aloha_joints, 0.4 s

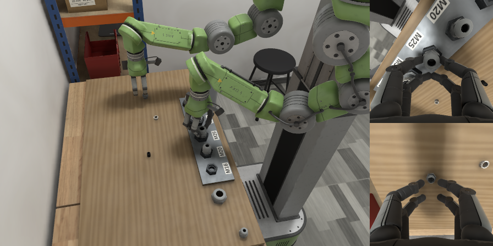R joints 0 -3 62 47 130 135 40, 540 -198 62, 0 0 -100, 0 100 0, 25, tips 18 -21 147, 18 20 147, -18 20 147, -18 -20 147. L joints -29 -36 69 80 61 -149 -50, 360 47 61, 0 1 -100, 76 65 0, 27, tips 19 21 147, 18 -22 146, -18 -6 142, -18 6 142. Torso joints 769. Base. Camera 547 740 832, -14 -68 -72, -98 19 1
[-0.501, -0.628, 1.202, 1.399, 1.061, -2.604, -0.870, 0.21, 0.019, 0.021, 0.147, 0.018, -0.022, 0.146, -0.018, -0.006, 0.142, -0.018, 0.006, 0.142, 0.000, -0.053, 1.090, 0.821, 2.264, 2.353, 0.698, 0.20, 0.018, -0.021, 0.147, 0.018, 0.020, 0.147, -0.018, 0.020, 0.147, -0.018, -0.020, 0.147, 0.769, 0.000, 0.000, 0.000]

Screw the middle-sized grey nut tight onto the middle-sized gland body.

[-0.532, -0.670, 1.178, 1.464, 1.060, -2.595, -1.843, 0.10, 0.019, 0.003, 0.140, 0.018, 0.003, 0.137, -0.018, 0.001, 0.138, -0.018, 0.000, 0.138, 0.000, -0.050, 1.089, 0.818, 2.263, 2.354, 0.697, 0.20, 0.018, -0.021, 0.147, 0.018, 0.021, 0.146, -0.018, 0.020, 0.147, -0.018, -0.020, 0.146, 0.768, 0.000, 0.000, 0.000]
